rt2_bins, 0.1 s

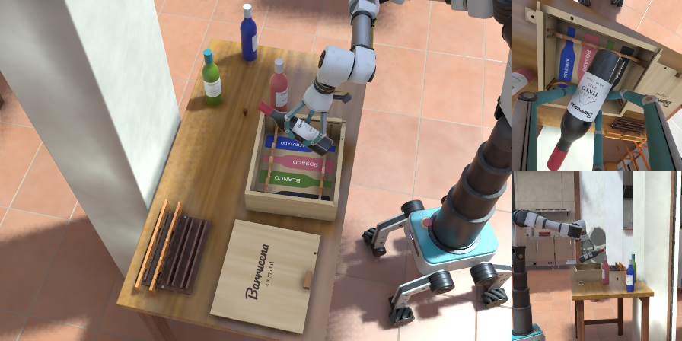R 596 -130 206, 28 5 -96, 53 83 20, 53, tips 0 -49 198, 21 14 197, -19 15 197. Base. Camera 872 813 1611, -8 -52 -85, -98 19 -3

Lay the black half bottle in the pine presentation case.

0 131 143 122 140 135 138 200 128 128 128 128 128 128 128 128 128 128 128 128
